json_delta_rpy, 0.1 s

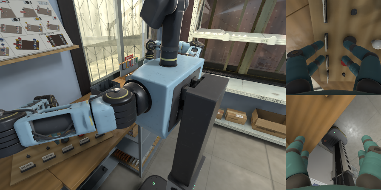R 347 -301 271, 0 0 -100, -68 -73 0, 112, tips 19 -66 131, 19 66 131, -19 66 131, -19 -66 131. L 478 309 102, 0 -1 -100, 96 -28 0, 39, tips 19 28 131, 19 -27 131, -19 -27 131, -19 27 131. Base. Camera -179 452 676, 52 -68 -52, -79 -61 0

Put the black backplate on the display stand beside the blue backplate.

{"left": {"position": {"x": 12.8, "y": -6.5, "z": -11.7}, "rotation": {"roll": 0.0, "pitch": 0.0, "yaw": -0.2}}}
